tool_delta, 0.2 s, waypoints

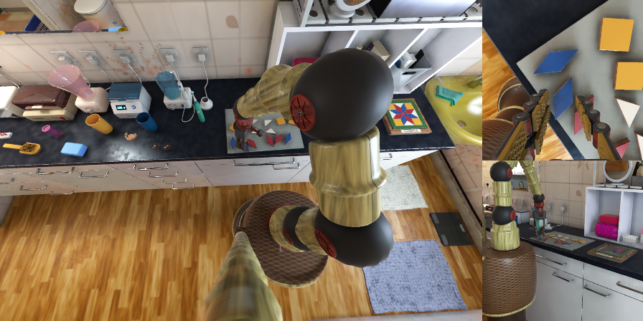R 16 761 392, 1 100 0, 43 0 90, 41. Camera 812, 0 93 36, 100 0 0

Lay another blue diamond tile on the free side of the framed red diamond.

R502500501501501500500
